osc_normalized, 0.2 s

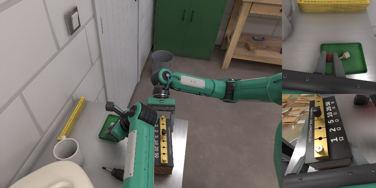R 488 -202 27, -16 80 -58, 98 19 0, 80. L 671 -134 41, 64 -13 -76, -21 -98 -1, 14. Camera 450 308 700, 16 -70 -69, -97 -24 2

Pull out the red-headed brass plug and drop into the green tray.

[0.000, 0.002, 0.000, 0.013, -0.001, 0.000, -1.00, -0.004, 0.002, -0.002, 0.000, 0.000, 0.000, 0.37]
